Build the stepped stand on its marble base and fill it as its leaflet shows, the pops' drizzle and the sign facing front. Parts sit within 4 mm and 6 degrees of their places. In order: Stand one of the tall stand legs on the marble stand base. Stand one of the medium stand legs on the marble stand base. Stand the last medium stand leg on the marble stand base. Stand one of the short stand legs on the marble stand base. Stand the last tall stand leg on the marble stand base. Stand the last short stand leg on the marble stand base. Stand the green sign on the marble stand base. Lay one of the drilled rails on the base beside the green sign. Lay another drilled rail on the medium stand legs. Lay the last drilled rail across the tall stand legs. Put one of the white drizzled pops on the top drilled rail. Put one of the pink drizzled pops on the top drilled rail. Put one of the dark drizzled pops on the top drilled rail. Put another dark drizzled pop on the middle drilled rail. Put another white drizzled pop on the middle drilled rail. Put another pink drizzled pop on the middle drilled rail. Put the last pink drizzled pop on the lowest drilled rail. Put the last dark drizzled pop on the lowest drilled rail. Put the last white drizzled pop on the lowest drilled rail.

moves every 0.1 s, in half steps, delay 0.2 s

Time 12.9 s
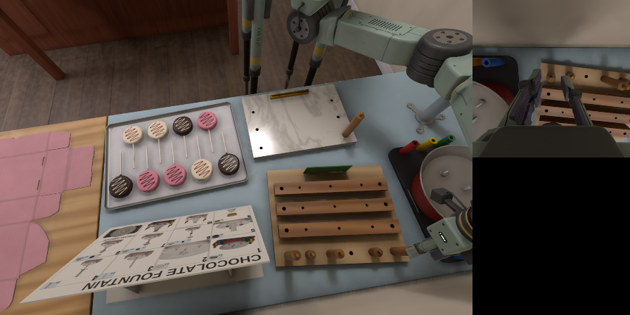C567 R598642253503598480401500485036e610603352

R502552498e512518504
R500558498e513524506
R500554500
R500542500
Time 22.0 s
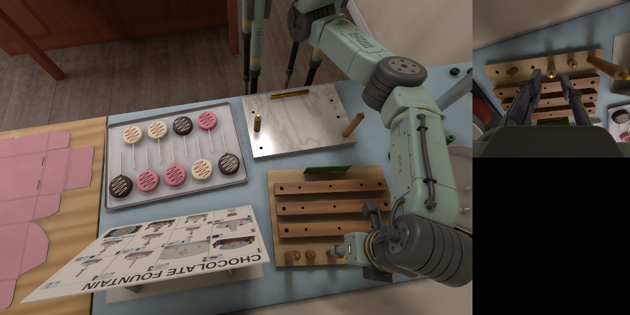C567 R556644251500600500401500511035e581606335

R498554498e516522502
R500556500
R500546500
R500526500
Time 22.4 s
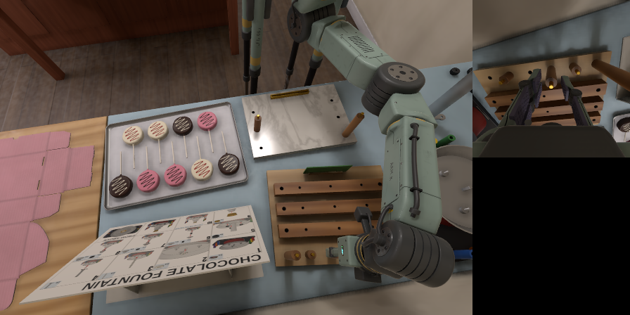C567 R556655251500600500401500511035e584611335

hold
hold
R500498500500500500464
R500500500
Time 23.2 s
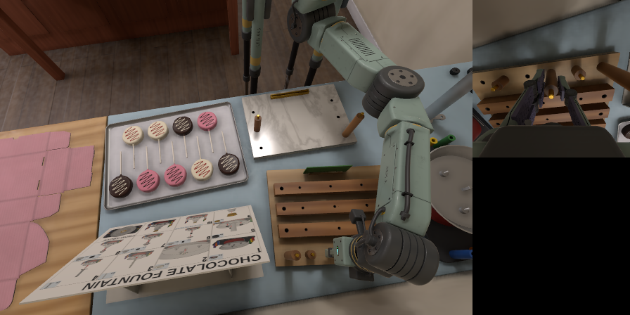C567 R556658251500600500401500511021e585613335

hold
hold
R500470500
R501442504
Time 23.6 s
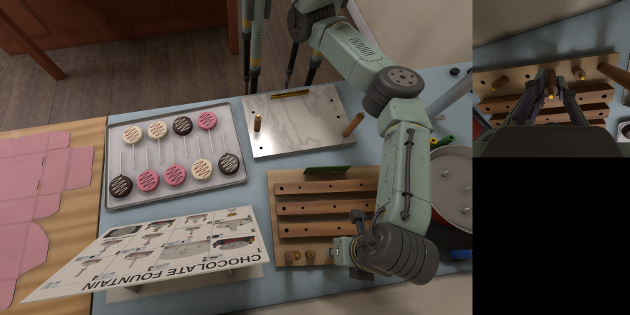C567 R556658251500600500401500511020e585613335

R505430521
R510440544
R517442573e577470542
R524440599e594464559
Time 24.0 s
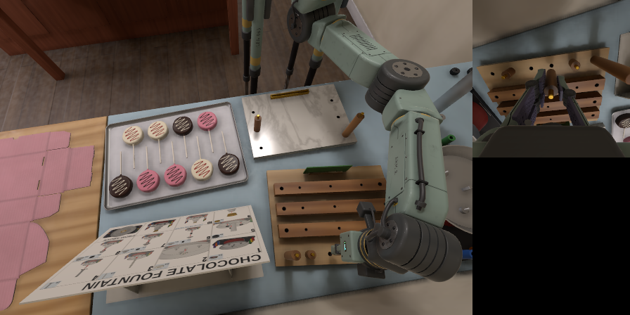C567 R557646255500600499401500511020e588607337

R526440613e594448575
R527444619e585450579
R528448623e579464580
R528450622e571478579
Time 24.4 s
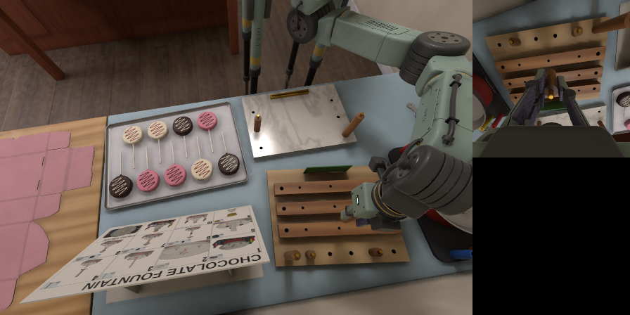C567 R562633277501600498401501511020e607598352

R527454619e563480580
R526454621e557482581
R528456623e554486585
R530462626e550492588
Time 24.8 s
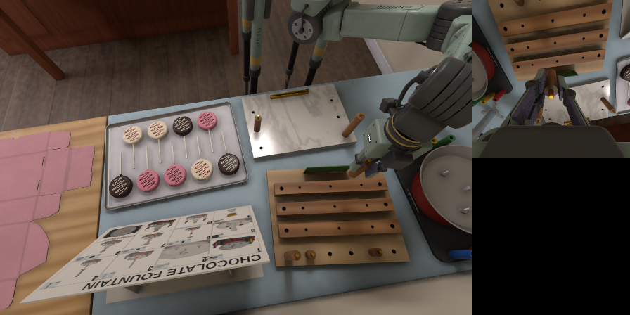C567 R568623302500600498401500511020e621593370

R529472630e544476610
R529486630e539476619
R528504627e540502613
R528528622e538526609
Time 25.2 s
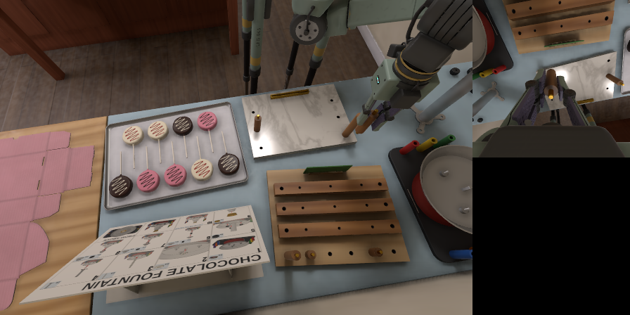C567 R574618329501600499401501511020e631589392

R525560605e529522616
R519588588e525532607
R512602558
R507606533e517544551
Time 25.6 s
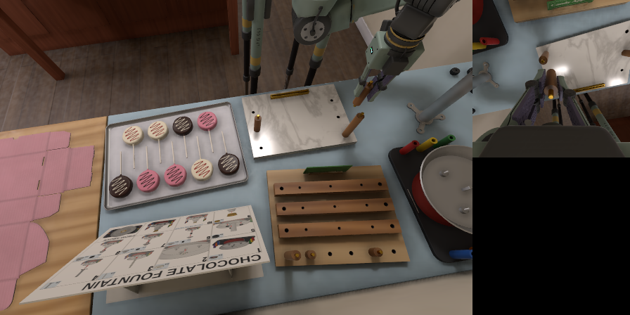C567 R579629351501600499401501511020e638595415

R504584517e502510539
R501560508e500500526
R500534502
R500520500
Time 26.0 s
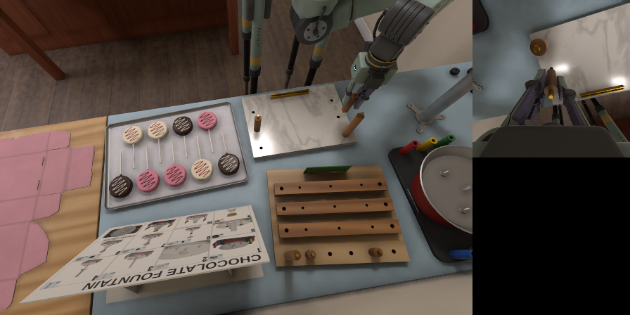C567 R580647356500600500401500511020e640600423

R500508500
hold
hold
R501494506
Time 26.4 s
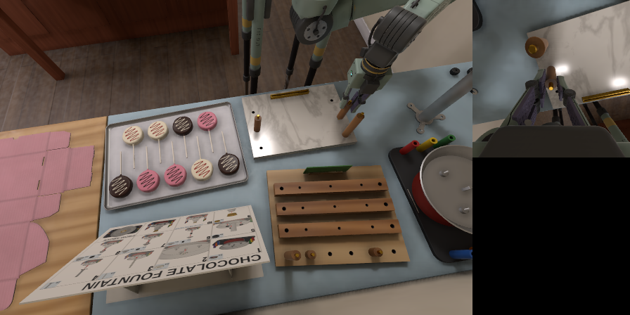C567 R580650356500600500401500511019e640601423

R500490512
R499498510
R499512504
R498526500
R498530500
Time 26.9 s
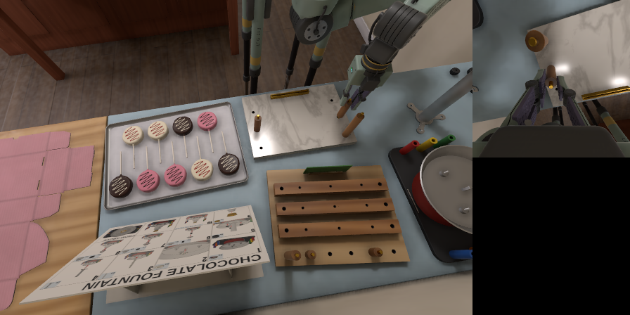C567 R580649358500600500401500511020e640601425

R500520500
R500508500
hold
hold
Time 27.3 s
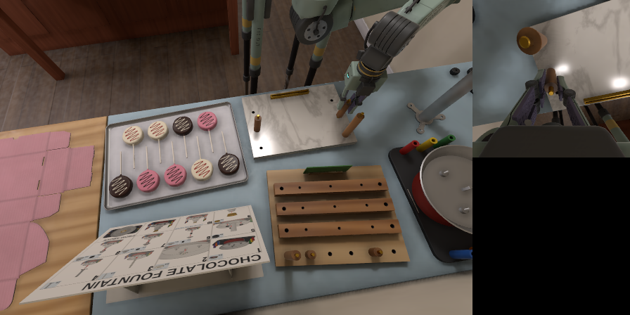C567 R580654358500600500401500511019e641603424

R500500500500500500516
hold
hold
hold
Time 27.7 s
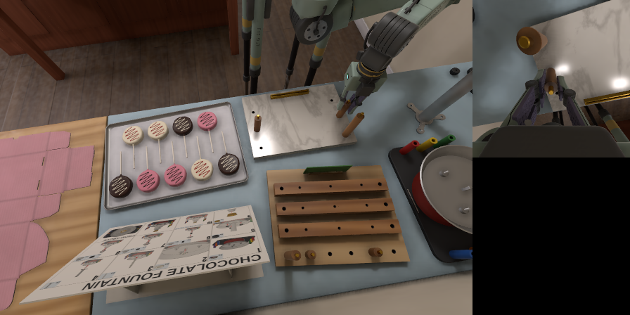C567 R580654358500600500401500511024e641603424

hold
hold
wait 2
R500478500
R500452498e492472501
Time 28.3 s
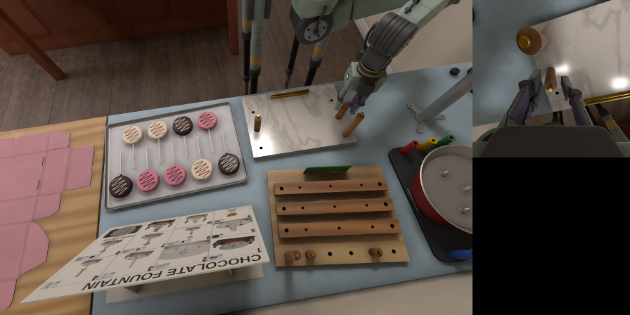C567 R580654358500600500401500511036e641603424

R499420490
R502404476
R502404446
R502420415e478446428
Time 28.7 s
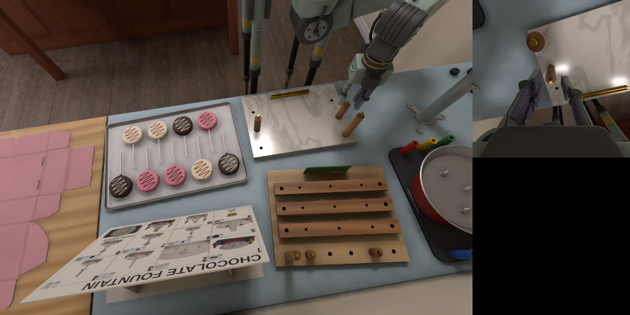C567 R580642356500600500401500511036e638596422

R504448391e475456411
R506476380e476472403
R505502371e477488399
R505516371e474498401
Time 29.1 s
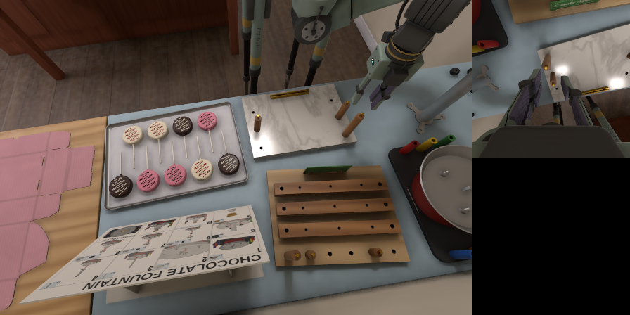C567 R581627338500600501401500511036e634588405

R505528373e474510405
R505536373e470518405
R506540378e467522410
R506542376e461526409
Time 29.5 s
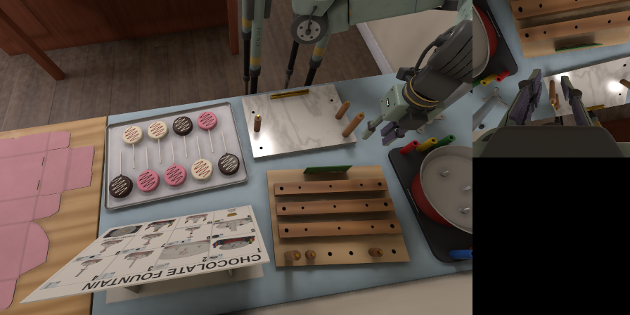C567 R582631312500600501401500511036e628589384

R504544377e457530411
R504548375e449532409
R506546378e442534415
R506546380e432536415
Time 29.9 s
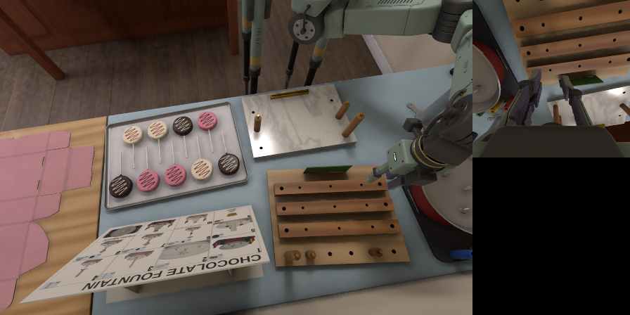C567 R583639286499600501401499511036e618595364

R505546383e421536418
R504544393e414536425
R502538417e424530440
R502530446
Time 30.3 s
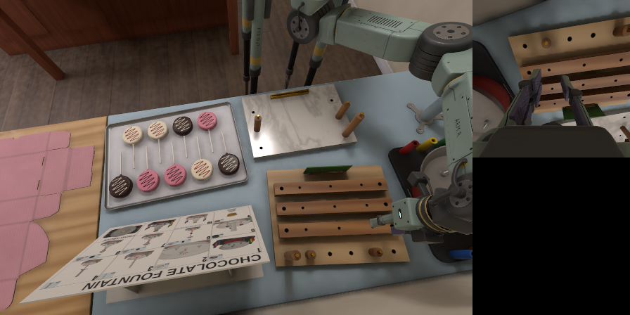C567 R584647264499600501401499511036e606601350

R504516472
R504508488
hold
hold
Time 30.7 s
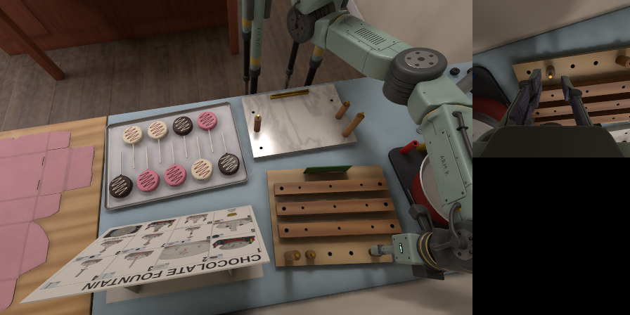C567 R584653252500600501401500511036e593606340

R500524500
R500548500
R500560500
R502552502
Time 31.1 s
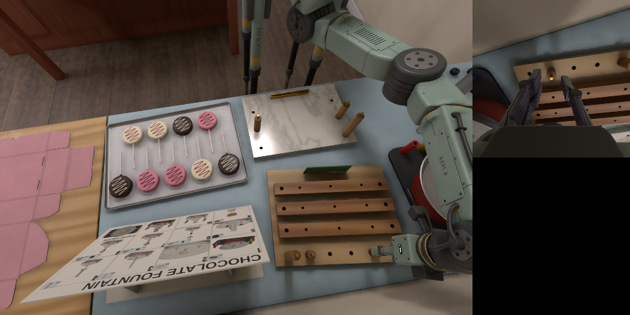C567 R584656252500600500401500511036e595608341

R500532502
R500512500
hold
R500500500500500500464
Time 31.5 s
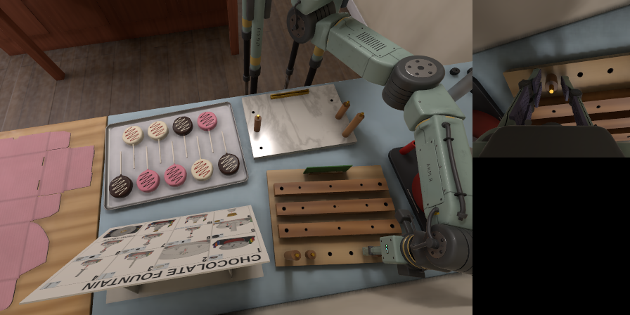C567 R584665252500600500401500511036e597612341

hold
hold
hold
hold
